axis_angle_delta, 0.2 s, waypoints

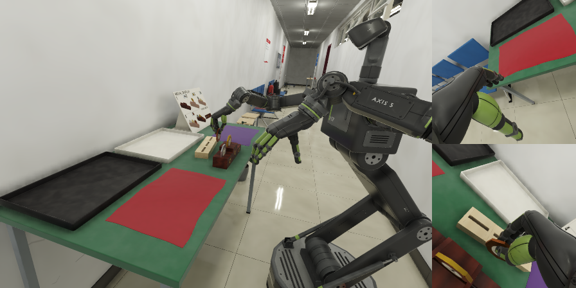R 582 -236 899, 1 0 -100, 99 -12 1, 1, tips 16 37 124, 21 54 126, 4 52 124, -13 49 121, -28 50 109. L 426 336 998, 0 0 -100, -100 0 0, 96, tips 15 12 123, 21 -106 124, 4 -106 125, -13 -107 122, -28 -104 102. Base. Camera 602 916 1235, -1 -94 -33, -100 -1 6

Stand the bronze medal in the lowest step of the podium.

right position: -3.7 -1.4 -0.4; rotation: 0.18 0.18 -0.97 2.1; gripper: 0.0; thumb: 0.1 1.8 -0.7; index: -0.1 -1.3 -0.6; middle: 0.0 -0.3 -0.1; ring: 0.1 -0.3 -0.2; little: 0.0 0.0 0.0
left position: 0.0 0.0 0.0; rotation: 0.61 -0.79 -0.06 0.1
base: 0.0 0.0 0.0
